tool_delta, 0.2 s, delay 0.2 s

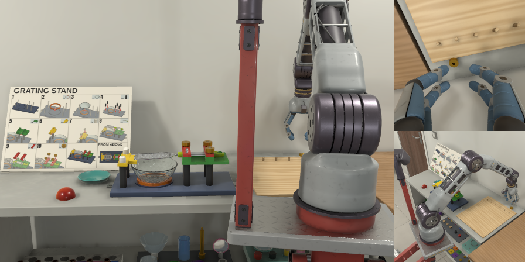R 380 356 1498, 1 99 11, -99 -1 13, 38, tips 19 -27 146, 18 27 147, -18 27 147, -18 -28 146. Base. Camera 1281, 0 22 97, 100 0 0

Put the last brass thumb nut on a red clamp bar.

R490486533497499480501t500500501i500500500m500500500r500500501 B500500500
